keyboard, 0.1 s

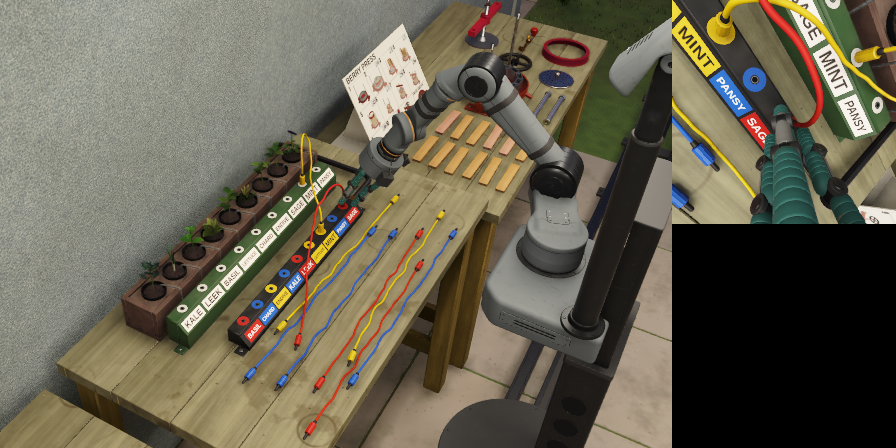R 77 1344 1656, -45 88 14, -84 -48 25, 28. Base. Camera 1417, 2 66 76, 100 -3 0

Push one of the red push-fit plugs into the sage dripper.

> d4 r8 s1
